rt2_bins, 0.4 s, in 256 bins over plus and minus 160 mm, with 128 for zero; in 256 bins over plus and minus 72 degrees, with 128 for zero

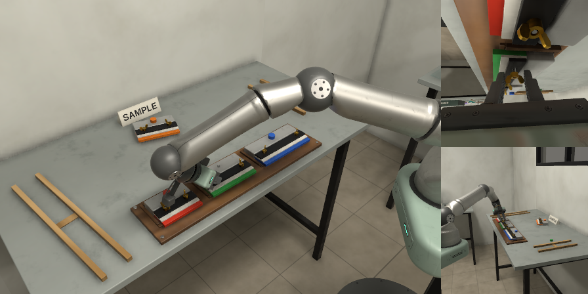R 638 40 59, -31 -64 -71, 90 -44 0, 30. Camera 481 813 768, 13 -78 -61, -99 -17 0

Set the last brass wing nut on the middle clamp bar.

0 128 128 125 127 128 128 213
